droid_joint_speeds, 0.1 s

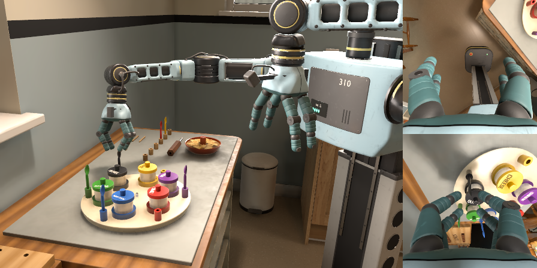R joints 87 49 -86 52 -81 82 42, 607 -391 151, 13 21 -97, -78 63 3, 28, tips 18 -22 131, 19 22 131, -19 21 131, -19 -21 131. L joints 143 37 -119 106 -50 87 -34, 411 139 335, 0 0 -100, 0 -100 0, 112, tips 19 66 131, 19 -66 131, -19 -66 131, -19 66 131. Torso joints 667. Base. Camera 864 659 561, -44 -83 -33, -89 46 2

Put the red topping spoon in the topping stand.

[0.20, 0.42, 0.00, 0.37, -0.07, 0.30, 0.01, 0.75, 0.000, 0.000, 0.000, 0.000, 0.000, 0.000, 0.000, 0.000, 0.000, 0.000, 0.000, 0.000, 0.00, -0.01, 0.00, 0.00, 0.00, 0.00, 0.00, 0.00, 0.000, 0.000, 0.000, 0.000, 0.000, 0.000, 0.000, 0.000, 0.000, 0.000, 0.000, 0.000, 0.000, 0.000, 0.000, 0.00]
